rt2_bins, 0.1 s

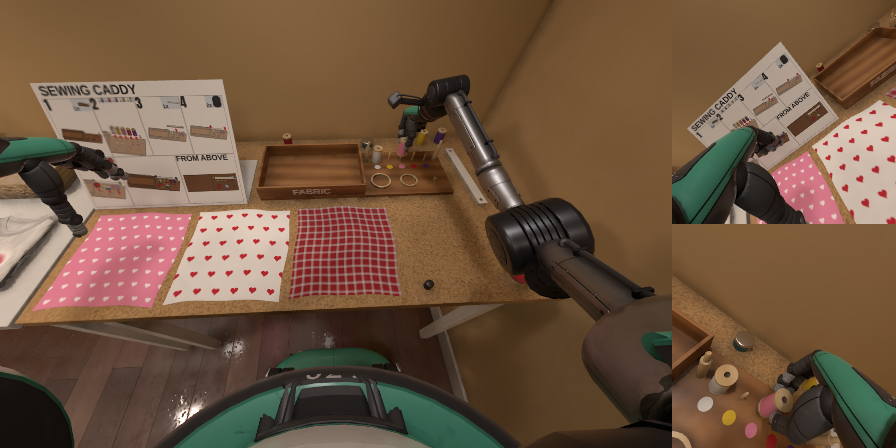R 711 -236 880, 0 0 -100, 100 0 0, 20, tips 14 25 124, 24 61 126, 6 60 125, -10 43 56, -22 41 51. L 380 371 1020, 0 1 -100, -100 0 0, 96, tips 15 12 123, 21 -106 124, 4 -106 125, -13 -107 122, -28 -104 102. Base. Camera 125 -3 1297, 57 -2 -82, -4 -100 0

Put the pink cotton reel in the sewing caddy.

0 128 128 126 128 128 128 240 128 128 128 128 128 128 128 128 128 128 128 128 128 128 128 128 128 128 128 128 128 0 128 128 128 128 128 128 128 128 128 128 128 128 128 128 128 128 128 128
